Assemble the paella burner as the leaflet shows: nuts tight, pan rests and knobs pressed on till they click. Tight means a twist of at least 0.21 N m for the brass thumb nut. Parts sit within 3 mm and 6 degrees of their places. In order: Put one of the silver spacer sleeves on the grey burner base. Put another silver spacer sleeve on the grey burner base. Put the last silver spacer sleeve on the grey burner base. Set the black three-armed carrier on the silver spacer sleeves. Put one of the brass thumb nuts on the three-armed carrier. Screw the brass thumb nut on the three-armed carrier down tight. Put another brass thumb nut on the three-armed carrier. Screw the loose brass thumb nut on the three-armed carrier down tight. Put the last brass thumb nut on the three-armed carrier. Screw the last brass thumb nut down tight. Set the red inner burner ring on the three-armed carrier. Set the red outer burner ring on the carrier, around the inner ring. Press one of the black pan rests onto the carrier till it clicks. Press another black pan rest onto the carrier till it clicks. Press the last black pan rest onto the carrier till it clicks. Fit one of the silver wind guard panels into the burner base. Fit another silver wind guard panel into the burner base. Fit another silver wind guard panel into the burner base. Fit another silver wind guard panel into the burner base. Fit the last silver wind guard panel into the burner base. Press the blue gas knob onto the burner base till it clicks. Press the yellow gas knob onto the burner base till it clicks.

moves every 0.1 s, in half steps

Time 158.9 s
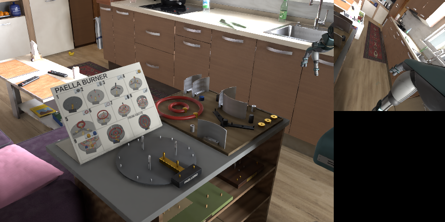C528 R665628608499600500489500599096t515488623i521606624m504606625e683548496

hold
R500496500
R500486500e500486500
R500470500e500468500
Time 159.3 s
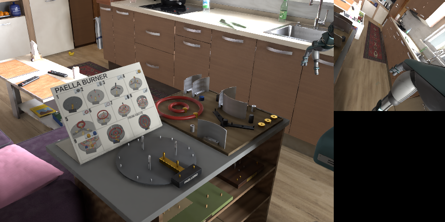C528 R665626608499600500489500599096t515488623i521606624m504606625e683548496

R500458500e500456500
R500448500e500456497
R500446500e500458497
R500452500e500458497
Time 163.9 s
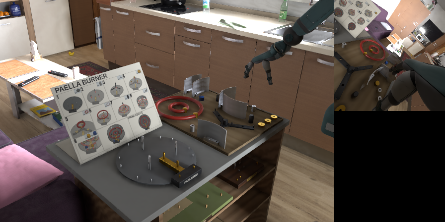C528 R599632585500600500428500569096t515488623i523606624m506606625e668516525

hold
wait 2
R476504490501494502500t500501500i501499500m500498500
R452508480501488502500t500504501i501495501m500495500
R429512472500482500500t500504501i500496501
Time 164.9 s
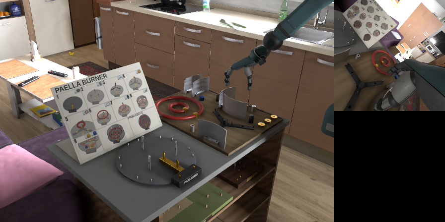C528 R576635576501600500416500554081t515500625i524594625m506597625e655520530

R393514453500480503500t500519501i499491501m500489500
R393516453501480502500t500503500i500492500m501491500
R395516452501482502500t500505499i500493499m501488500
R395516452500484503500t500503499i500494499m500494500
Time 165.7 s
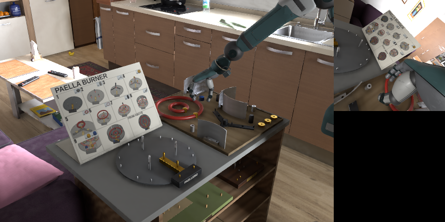C528 R533643558501600500405501531043t515517625i523575625m507576625e628535531

R452548477t500504500
R476550487t500508499i500495500m500496499
R491546494t500502500i500499500m500499500
R499528498
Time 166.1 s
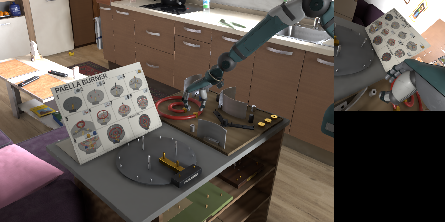C528 R528653556500600500405500530035t515522624i524571625m507573625e621542531

hold
hold
hold
R502522503
R503546505502500499500
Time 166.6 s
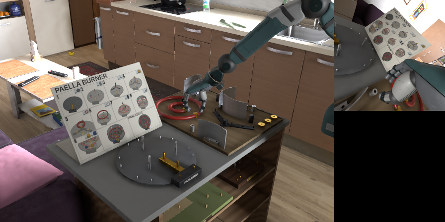C528 R528655556499600500405499530036t515521625i524572625m507573625e620543532

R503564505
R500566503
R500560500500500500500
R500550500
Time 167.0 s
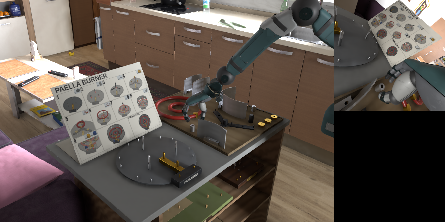C528 R528668557500600500404500530037t515521625i524572625m507573625e614551534

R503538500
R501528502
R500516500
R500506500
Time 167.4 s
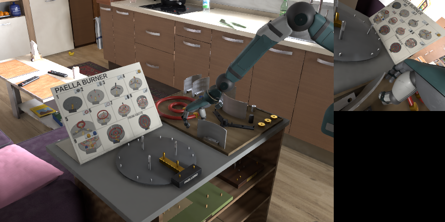C528 R529674557500600500404500530037t515521625i524572625m507573625e612555534

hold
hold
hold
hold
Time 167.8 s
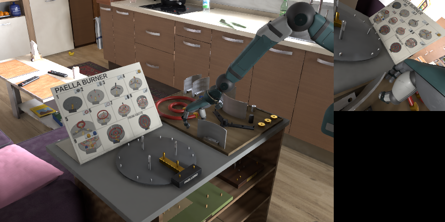C528 R529675557500600500404500530037t515521625i524572625m507573625e612555534

R500474500
R500446500
R500420500
R501410502
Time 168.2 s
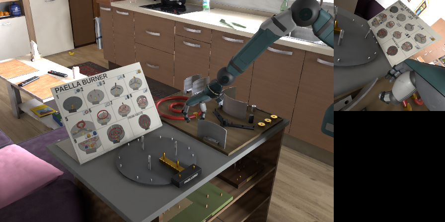C528 R529665557500600500404500530037t515521625i524572625m507573625e615549533

R503408508499502498500
R507416517499504498500
R510438535500506500500
R515464548500508500500
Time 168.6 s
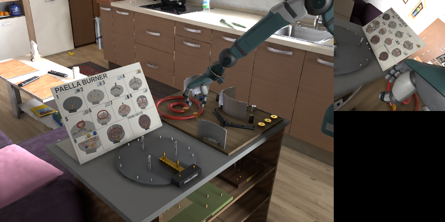C528 R529649559500600500405500531037t515521625i524572625m507573625e623540532

R516480550500508500500
R513486542500508500500
R507492524
R503498510
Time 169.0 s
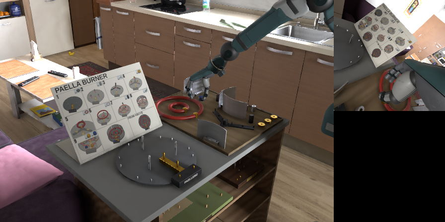C528 R532645568500600500407500537037t515521625i524572625m507573625e625539535

hold
R501500502
hold
hold
R515492494
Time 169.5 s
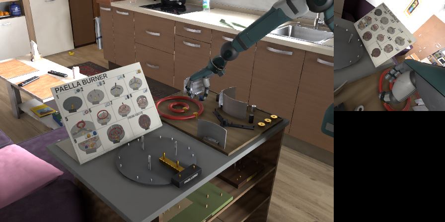C528 R532645568500600500407500537037t515521625i524572625m507573625e625539535

R532484490
R550490484
R558506481499502498500
R544530483
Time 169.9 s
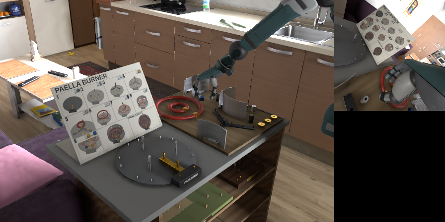C528 R541644565500600500407500537037t515521625i524572625m507573625e631533533

R525544490
R510548497
R503540500500500500500
R502524499
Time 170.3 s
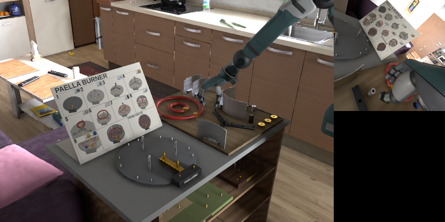C528 R545653564501600500407501538037t515521625i524572625m507573625e629536534

R502510499
hold
hold
R498522501
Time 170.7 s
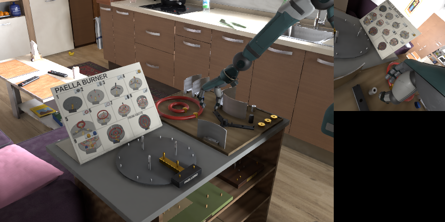C528 R545654564500600500407500538037t515521625i524572625m507573625e628536534

R498546501
R498562501
R500564500
R502558499
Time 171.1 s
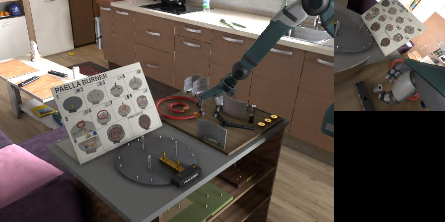C528 R545665564501600500407501538037t515521625i524572625m507573625e622542537

R500550500
R500538500
R500528500
R500514500
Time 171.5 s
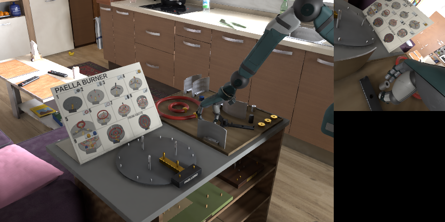C528 R545674564500600500407500538037t515521625i524572625m507573625e618548538

hold
hold
hold
R501500502t500505500i500495500m500495500
hold
